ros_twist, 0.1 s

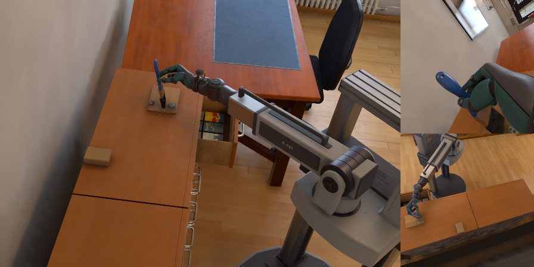R 182 -791 160, 83 -52 -18, -52 -85 4, 17, tips 15 27 125, 20 58 122, 4 59 122, -8 29 71, -17 31 62. Camera 1129 422 1360, -50 -51 -70, -76 64 9

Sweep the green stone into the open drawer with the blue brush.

twist: {linear: {x: 0.000, y: -0.003, z: -0.016}, angular: {x: 0.00, y: 0.00, z: 0.00}}
gripper: {position: 0.002}
thumb: {thumb_x: 0.000, thumb_y: 0.000, thumb_z: 0.000}
index: {index_x: 0.000, index_y: 0.000, index_z: 0.000}
middle: {middle_x: 0.000, middle_y: 0.000, middle_z: 0.000}
ring: {ring_x: 0.000, ring_y: 0.000, ring_z: 0.000}
little: {little_x: 0.000, little_y: 0.000, little_z: 0.000}
